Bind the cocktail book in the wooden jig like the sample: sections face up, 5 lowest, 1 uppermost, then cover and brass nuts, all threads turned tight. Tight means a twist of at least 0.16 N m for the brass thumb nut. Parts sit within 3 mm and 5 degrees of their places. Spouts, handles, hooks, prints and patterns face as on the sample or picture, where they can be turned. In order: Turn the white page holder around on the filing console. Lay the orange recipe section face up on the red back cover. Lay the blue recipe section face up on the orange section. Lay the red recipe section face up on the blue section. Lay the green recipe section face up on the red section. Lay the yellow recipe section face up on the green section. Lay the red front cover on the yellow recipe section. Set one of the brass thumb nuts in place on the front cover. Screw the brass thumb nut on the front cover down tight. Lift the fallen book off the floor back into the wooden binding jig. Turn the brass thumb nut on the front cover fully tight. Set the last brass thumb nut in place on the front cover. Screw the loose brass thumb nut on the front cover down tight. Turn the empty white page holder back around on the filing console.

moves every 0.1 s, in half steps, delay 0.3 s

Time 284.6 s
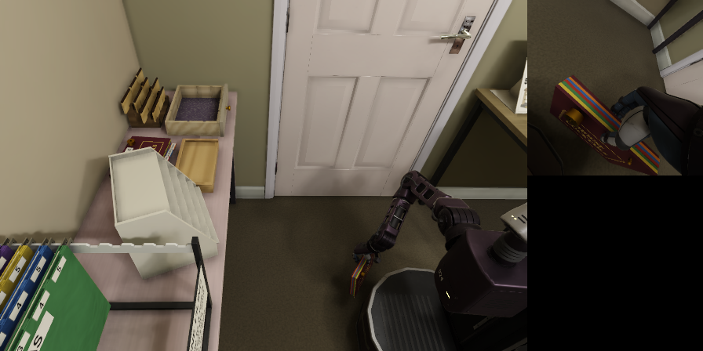C545 R615804424525595484420530552023t513517605i520553606m505552605r492536547l482535543e659723467

R500450500e500452500
R500454500e500454500
R500452500e498454500
R500456498i496474486e498456500
R498452498e498454500
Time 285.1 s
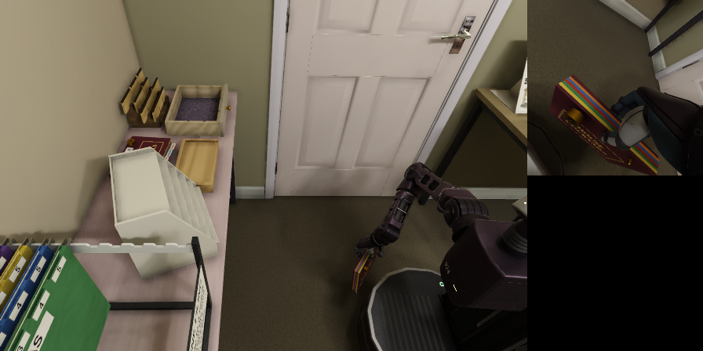C545 R615793424525596484420530552023t513517605i520553606m505552605r492536547l482535543e659711467

R500454498e500454500
R500452500e500452500
R500454500e500452500
R500450500e500450500
R500450500e500450500
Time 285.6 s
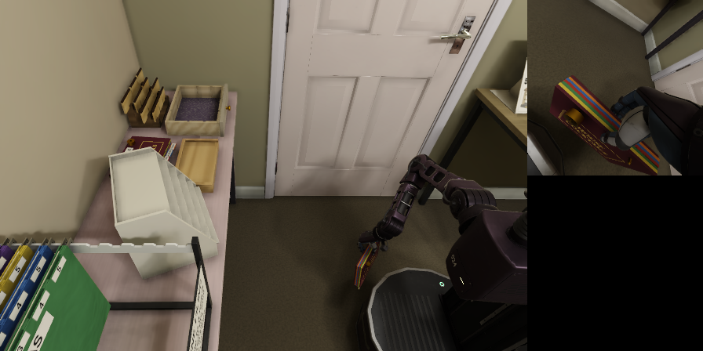C545 R615782424525595484420530552023t512517605i520553605m505552605r492536547l482535543e659701467

R500446500e500448502
R500452500e500454500
R500454498t505546477e498456500
R500454498e498456500
R498456498e498456500
